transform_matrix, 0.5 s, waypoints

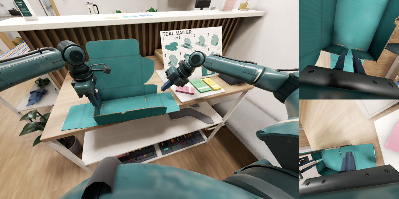R 521 -237 874, 27 55 -79, -10 -80 -59, 0. L 507 94 896, 2 0 -100, -99 10 -2, 24. Base. Head -18 44. Camera 105 -25 1236, 69 -22 -69, -31 -95 0
right matrix: 0.958 -0.095 0.271 0.521 -0.235 -0.802 0.549 -0.237 0.165 -0.590 -0.791 0.874; gripper: 0.000
left matrix: -0.100 -0.995 0.022 0.507 -0.995 0.100 -0.003 0.094 0.001 -0.022 -1.000 0.896; gripper: 0.024
base: 0.000 0.000 0.000
head: -0.314 0.768

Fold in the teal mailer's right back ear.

right matrix: 0.953 -0.072 0.293 0.572 -0.271 -0.628 0.729 -0.203 0.132 -0.775 -0.618 0.863; gripper: 0.001
left matrix: -0.100 -0.995 0.007 0.506 -0.995 0.100 0.001 0.095 -0.002 -0.007 -1.000 0.881; gripper: 0.027
